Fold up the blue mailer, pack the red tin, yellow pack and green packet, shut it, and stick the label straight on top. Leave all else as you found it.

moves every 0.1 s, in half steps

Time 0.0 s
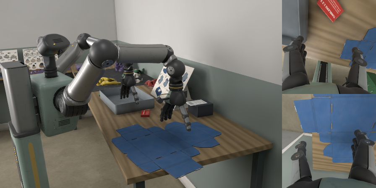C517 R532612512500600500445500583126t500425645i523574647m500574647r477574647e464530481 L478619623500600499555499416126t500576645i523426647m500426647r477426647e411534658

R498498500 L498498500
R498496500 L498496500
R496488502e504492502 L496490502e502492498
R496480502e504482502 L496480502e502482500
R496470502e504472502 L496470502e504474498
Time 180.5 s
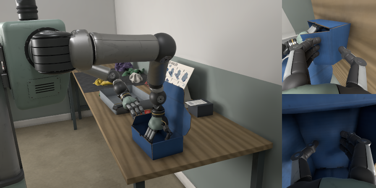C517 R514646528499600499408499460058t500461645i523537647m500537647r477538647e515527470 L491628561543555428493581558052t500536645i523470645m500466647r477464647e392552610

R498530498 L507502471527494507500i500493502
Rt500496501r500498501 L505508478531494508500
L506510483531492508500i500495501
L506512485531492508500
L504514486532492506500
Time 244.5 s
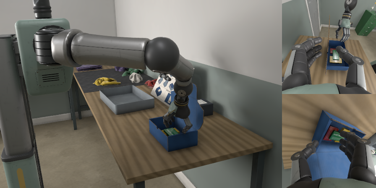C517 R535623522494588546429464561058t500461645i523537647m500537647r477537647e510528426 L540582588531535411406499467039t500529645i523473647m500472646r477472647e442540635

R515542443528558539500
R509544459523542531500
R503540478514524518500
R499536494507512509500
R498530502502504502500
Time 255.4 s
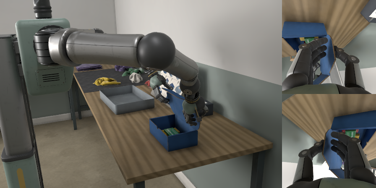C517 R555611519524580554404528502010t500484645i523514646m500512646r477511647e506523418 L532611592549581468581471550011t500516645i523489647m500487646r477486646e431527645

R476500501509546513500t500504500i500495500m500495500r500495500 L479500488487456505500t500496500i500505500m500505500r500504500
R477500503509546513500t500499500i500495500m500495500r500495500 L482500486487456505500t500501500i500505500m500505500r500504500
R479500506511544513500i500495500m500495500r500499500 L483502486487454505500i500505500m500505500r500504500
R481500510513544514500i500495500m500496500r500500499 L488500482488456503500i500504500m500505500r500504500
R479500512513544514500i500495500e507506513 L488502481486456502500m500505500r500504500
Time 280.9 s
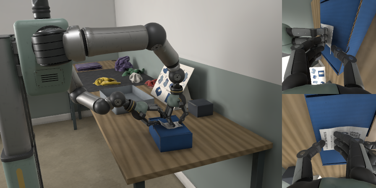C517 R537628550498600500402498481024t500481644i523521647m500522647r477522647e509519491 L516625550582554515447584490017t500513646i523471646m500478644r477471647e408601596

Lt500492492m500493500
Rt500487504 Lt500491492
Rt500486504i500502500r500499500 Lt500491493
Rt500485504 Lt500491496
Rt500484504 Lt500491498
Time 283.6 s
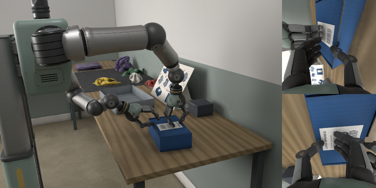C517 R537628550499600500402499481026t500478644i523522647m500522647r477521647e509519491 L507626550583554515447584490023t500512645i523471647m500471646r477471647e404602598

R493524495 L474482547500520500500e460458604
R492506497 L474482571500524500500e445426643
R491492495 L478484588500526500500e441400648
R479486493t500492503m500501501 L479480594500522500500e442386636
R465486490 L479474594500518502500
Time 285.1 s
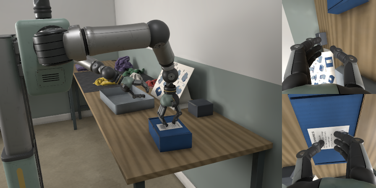C517 R527626548496600500402496481025t500479644i523521647m500522647r477521646e511516486 L498608609584555495445584503023t500512645i523471647m500471646r477471647e375543651

R467502488t500499501
R479516493 L498498496
R490524497t500498500
R496526498e497514512
hold
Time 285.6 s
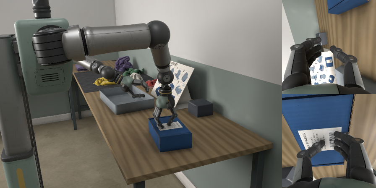C517 R523628547497600500402497481023t500481643i523521647m500522647r477521646e511517485 L498607609584554495446584503023t500512645i523471647m500471646r477471647e375543651

Rt500496502
R494518497t500495503
Rt500494503
R494510495t500491503i500502500m500502500r500503501 Lt500512500i500507500m500508500r500507500
R494478495t500486503i500506500m500506500r500506501 L500496502t500515500i500504500m500504500r500504500
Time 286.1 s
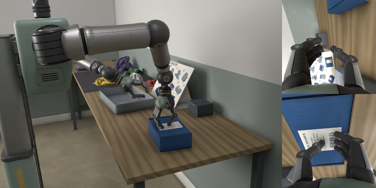C517 R523628547497600500402497481027t500478644i523522647m500522647r477522646e511517485 L498607609584555495446584503024t500516645i523473647m500474646r477473647e375543651

R497446490t500481503i500509500m500509500r500509501 L498492504t500517500i500499500m500499500r500499500
R502426462504500502500t500485501i500511500m500511500r500511500 L495488506t500515500i500493500m500493500r500493500
R506428432508500503500t500489500i500512500m500512500r500512500 L496488504t500514500i500490500m500490500r500490500
R508436412510500503500t500492499i500512500m500512500r500512500 L496488502t500514500i500489500m500489500r500489500
R509446408510500503500e505462390 L498490502t500512500i500490500m500490500r500490500
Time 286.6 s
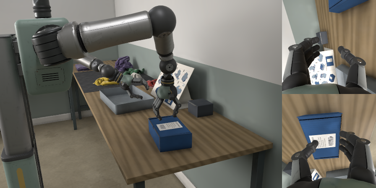C517 R524610532495600505402496480061t500460646i523538647m500538647r477537647e514506466 L498605611584555495446584503054t500536645i523465647m500465646r477464647e374540652

R511458407510500503500e497470391
R511464405510500503500e491480386
R509472402508502503500e485488389
R510480396508502503500e476492391
R510484396508500503500
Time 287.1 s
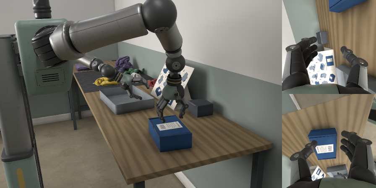C517 R527603506493599514402496481066t500458645i523541647m500541647r477540647e510500435 L498605612584555495446584503065t500542645i523460647m500460646r477459647e374540652

R509484408508500503500
R504492444
hold
hold
hold
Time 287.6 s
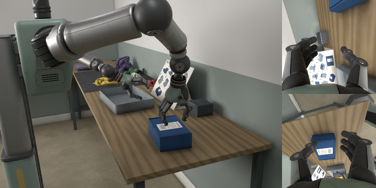C517 R528601496492598516402495481066t500457645i523541647m500541647r477540647e506501422 L498605611584555495446584503065t500542645i523460647m500460646r477459647e374540652

hold
hold
R496498496 L494496495
R498498496 L494496495
hold
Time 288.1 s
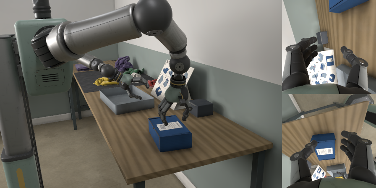C517 R528601496492598516402495481066t500457645i523541647m500541647r477540647e506500422 L497604611584555495446584503065t500542645i523460647m500460646r477459647e373540652

L498498498
hold
hold
hold
hold
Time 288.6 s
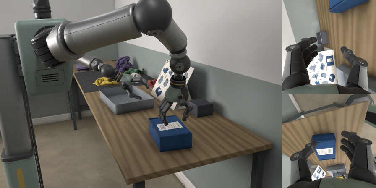C517 R528601496492598516402495481066t500457645i523541647m500541647r477540647e506501422 L497604611584555495446584503065t500542645i523460647m500460646r477459647e373540652

hold
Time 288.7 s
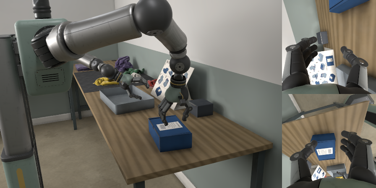C517 R528601496492598516402495481066t500457645i523541647m500541647r477540647e506500422 L497604611584555495446584503065t500542645i523460647m500460646r477459647e373540652

hold
R498498498
done
